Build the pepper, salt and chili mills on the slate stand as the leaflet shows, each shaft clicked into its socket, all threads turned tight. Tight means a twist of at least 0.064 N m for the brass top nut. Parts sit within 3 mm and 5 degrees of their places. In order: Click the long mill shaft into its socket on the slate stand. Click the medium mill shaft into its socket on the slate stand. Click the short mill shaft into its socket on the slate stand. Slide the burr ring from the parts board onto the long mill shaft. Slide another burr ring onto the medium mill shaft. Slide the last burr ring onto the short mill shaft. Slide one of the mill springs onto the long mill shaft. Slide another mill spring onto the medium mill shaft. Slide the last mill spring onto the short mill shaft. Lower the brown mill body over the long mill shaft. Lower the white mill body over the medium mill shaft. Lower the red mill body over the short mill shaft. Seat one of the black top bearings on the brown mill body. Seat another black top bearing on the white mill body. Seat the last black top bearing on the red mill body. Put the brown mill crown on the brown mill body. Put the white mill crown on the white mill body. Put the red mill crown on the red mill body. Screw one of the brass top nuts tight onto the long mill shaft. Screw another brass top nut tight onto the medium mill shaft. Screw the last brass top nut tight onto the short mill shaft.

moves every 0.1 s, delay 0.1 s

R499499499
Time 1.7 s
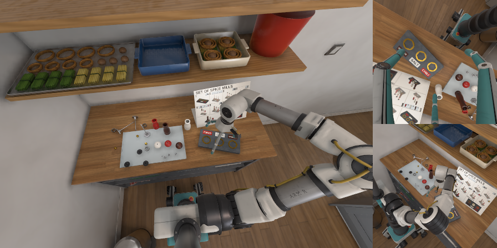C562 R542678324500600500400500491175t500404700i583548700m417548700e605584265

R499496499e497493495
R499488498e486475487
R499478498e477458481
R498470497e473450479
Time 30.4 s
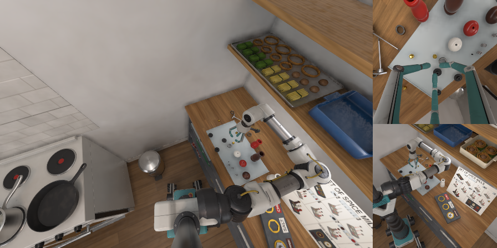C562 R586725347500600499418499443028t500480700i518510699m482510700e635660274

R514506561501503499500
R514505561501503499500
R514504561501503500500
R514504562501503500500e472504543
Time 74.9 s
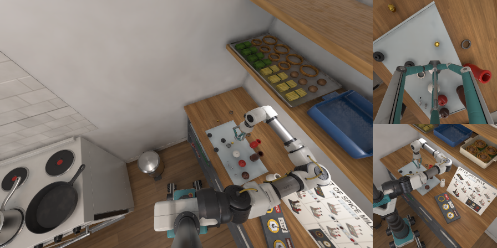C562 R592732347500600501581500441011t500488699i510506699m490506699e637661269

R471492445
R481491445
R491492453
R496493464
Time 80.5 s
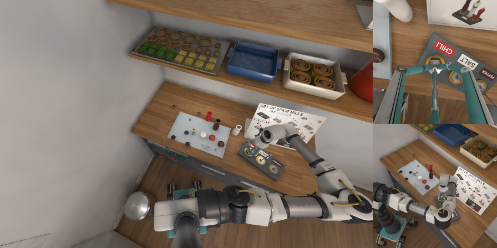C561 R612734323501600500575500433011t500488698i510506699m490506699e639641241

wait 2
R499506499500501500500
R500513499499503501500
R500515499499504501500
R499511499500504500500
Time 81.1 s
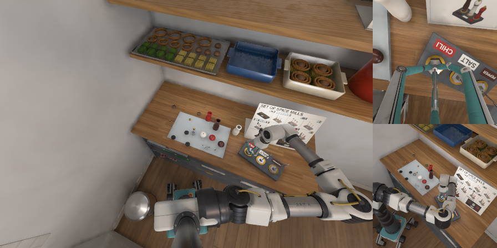C561 R612736323500600500574499433011t500488698i510506699m490506699e640641241

R499506499500505500500
R499503498500505500500
R499503499500505500500
R498505499500505500500
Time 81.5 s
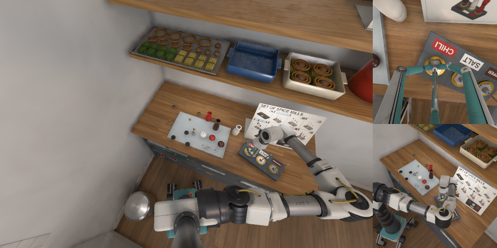C561 R612739323500600499570499429011t500488698i510506699m490506699e640642242

R498509498
R498513498
R498517499
R499520499i480489492m519487492
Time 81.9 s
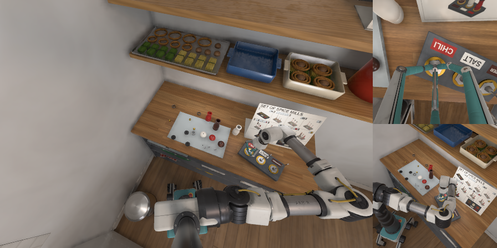C561 R613740324500600500567500426011t500488698i511506698m491507699e640642243

R499520499
hold
hold
R499513499t500513496i481489493m517488493
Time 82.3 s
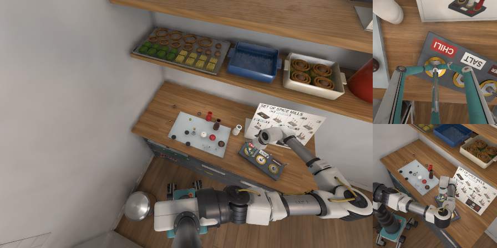C561 R614741325500600500566500425012t500489697i512507698m491508697e642642245

R499508498t500511497i484490495m515489495
R499503498t500509498i485491496m513490496e500504500
R499498498t500508498i487492496m512491496
R499494498i487493496m511492496
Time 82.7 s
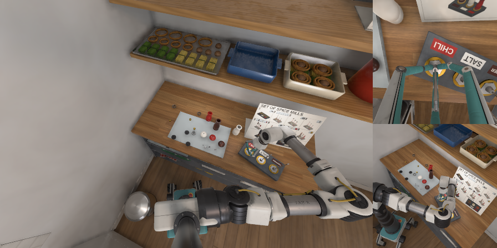C561 R614741324500600500567500425012t500488698i512507698m491507698e641642244

R498491499t500508498i488494497
R498491499i489495497m510493497
Rm510494497
Ri491494496
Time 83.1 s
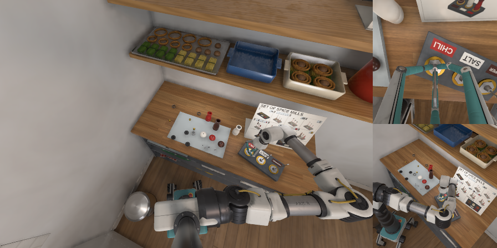C562 R612739323500600499567499426011t500488699i511506699m491506698e640642242

Rt500506498
hold
Rm508494496
hold
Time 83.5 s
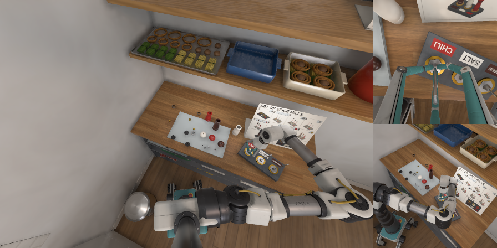C561 R612738323500600499567499426009t500489698i510506699m492506699e639642242

Rt500503499i494495498m505496498
Rt500502499i494497498m505496498
Rt500503499i493496498
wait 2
R498501499500501500500t500501500i495498499m503497499
Rt500492501i504503500m494503500
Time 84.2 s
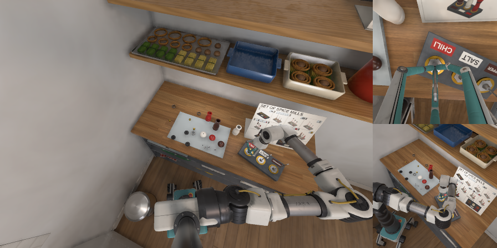C561 R612738323500600499567499426003t500492697i508504698m495504697e640642242

Rt500482502i514508501m484508502
R499498499500499500500t500480502i517510502m480510502
R500486499i515509502
R500471499i506504501
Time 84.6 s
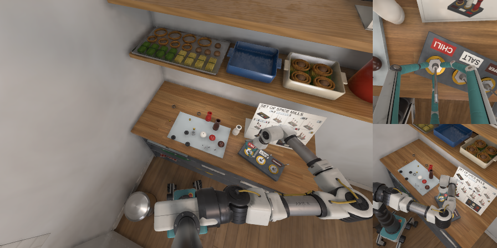C561 R612738323500600499567499425040t500473699i522513699m478512699e640642242

R499453499i501501500
R498441499
R497435500
R495437500e500501499
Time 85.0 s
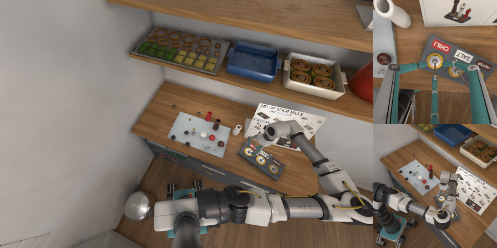C561 R612723323500600499567499426047t500470699i526515699m474514699e639640239

R488447503
R478461506
R464479512
R452493517
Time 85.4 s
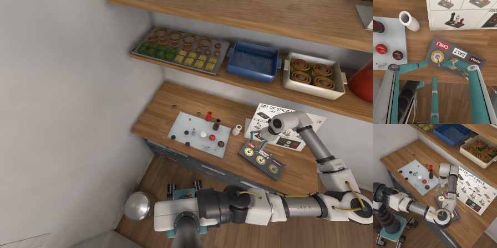C561 R608706325500600499567500426047t500470699i526515699m474514699e640641242

R443507520
R438515521
R436520521
R436522522
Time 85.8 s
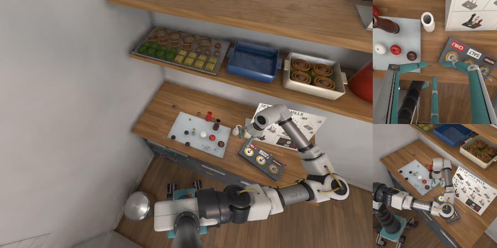C561 R589708332500600499567499426047t500470699i526515699m474514699e639652259

R436521522
R436521523e475533557
R436519523501500500500e471528555
R436518523e469519552
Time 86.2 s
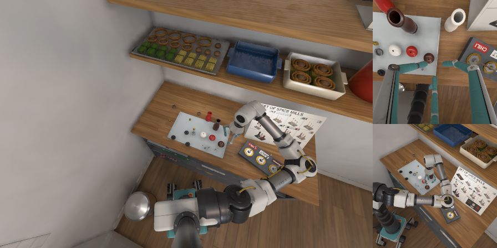C562 R568716339500600499567499426047t500470699i526515699m474514699e632667281

R436517523e468510550
R437517524e465506548
R437516525e464501546
R437516526501500501500e460502544
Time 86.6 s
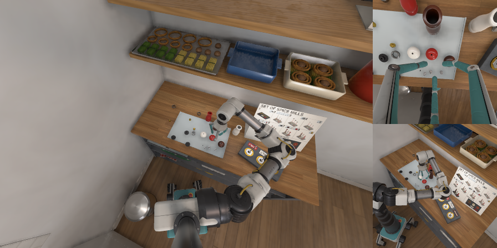C562 R547722348500600499567499426047t500470699i526515699m474514699e620672300

R438517526e457505541
R438520526e455510537
R441523525
R446525522
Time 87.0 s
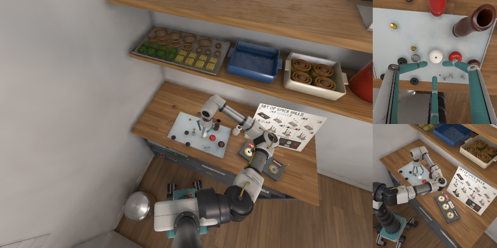C562 R527729357500600499567499426047t500470699i526515699m474514699e605673315

R457523517
R469518512
R482510507
hold
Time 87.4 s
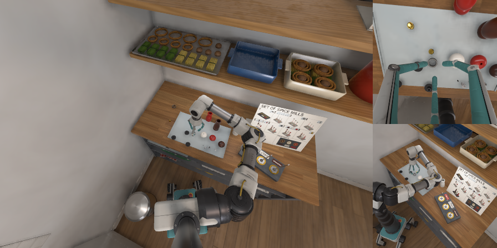C562 R513737363500600499567499426047t500470699i526515699m474514699e592677324

hold
hold
hold
hold
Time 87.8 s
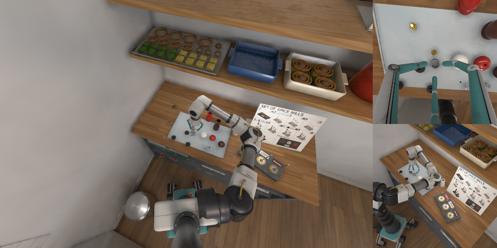C562 R512737364500600500567500426047t500470699i526515699m474514699e591678324

hold
hold
hold
R500499498
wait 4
R499511499t500501500i499499500m501500500
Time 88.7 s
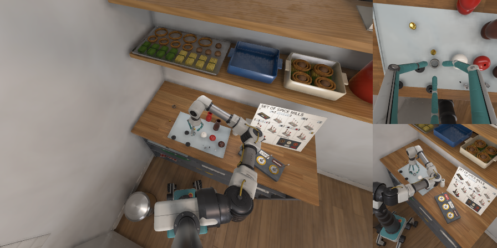C562 R512737364500600500567500426047t500470699i526515699m474514699e591678324

R500522499
R500529499
R500525499
R499516499
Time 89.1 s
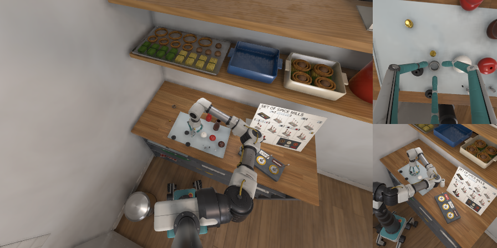C562 R513744364500600500567500426045t500471699i525514699m475514699e591681323

hold
hold
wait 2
Rt500505500i496498500m504498500
hold
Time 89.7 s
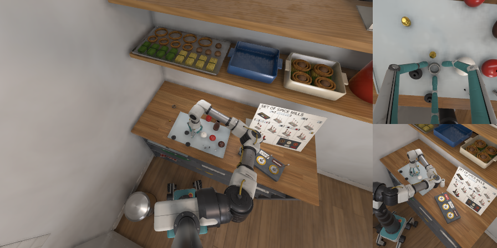C562 R512748364500600500567500426045t500471699i525514699m475514699e591682323

Rt500505500i496498500m504498500
Rt500505500i496497500m504498500
Rt500505500i496497500m504498500
Rt500505500i496497500m504498500
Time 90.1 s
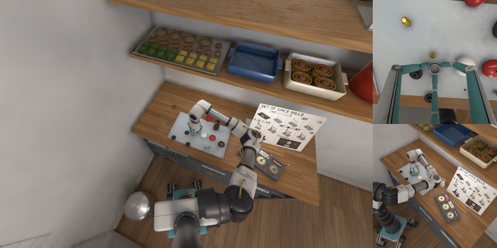C562 R512748364500600500567500426033t500478699i520512699m480512699e591682323

Rt500503499i496497499m504498499
Rt500508497i489494496m510494496
R499499499t500513495i483490493m517490493
Ri482490494m517490494
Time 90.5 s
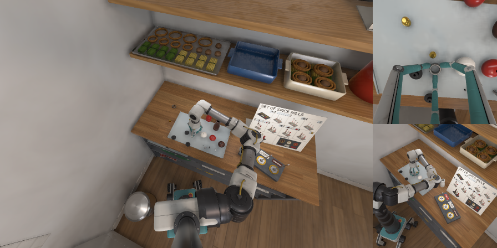C562 R512748364500600500567500426029t500480699i518511699m482511699e591682323

Ri483490494
hold
hold
R499486499
R500474499
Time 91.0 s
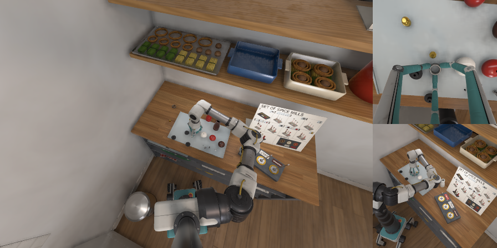C562 R512748364500600500567500426028t500481699i518511699m482511699e591682323

R504465497
R510466493500501500500
R524468486
R538470478500502500500
